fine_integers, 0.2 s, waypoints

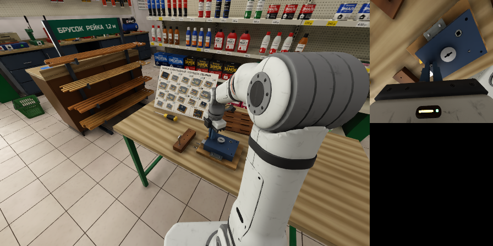R 494 -2 75, 0 0 -100, -91 -41 0, 7. Base. Camera 9 148 563, 77 -2 -64, -3 -100 0
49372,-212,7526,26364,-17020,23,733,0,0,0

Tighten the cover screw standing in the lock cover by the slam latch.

49387,-224,7448,15424,-27391,89,67,-17,-5,5
